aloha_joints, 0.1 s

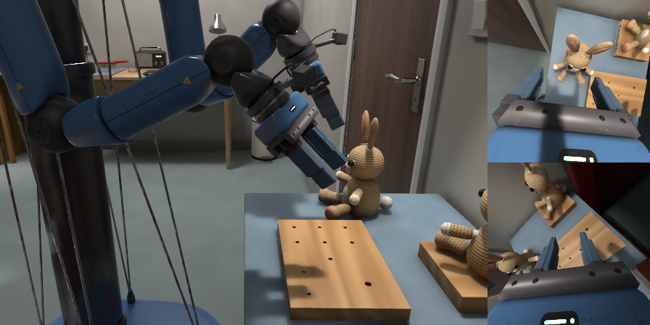R joints -24 8 109 -3 -71 -155, 585 -1 970, 67 24 -70, 8 -96 -25, 42. L joints -7 1 129 -20 -106 -149, 483 241 992, 42 28 -87, 55 -83 0, 92. Torso joints 705. Base. Camera 794 -542 1188, -53 78 -34, 83 56 0
[-0.117, 0.023, 2.252, -0.344, -1.842, -2.607, 0.98, -0.425, 0.144, 1.896, -0.061, -1.242, -2.704, 0.45, 0.705, 0.000, 0.000, 0.000]

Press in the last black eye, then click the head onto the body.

[-0.129, -0.040, 2.334, -0.351, -1.867, -2.606, 0.98, -0.425, 0.146, 1.893, -0.060, -1.242, -2.705, 0.45, 0.705, 0.000, 0.000, 0.000]
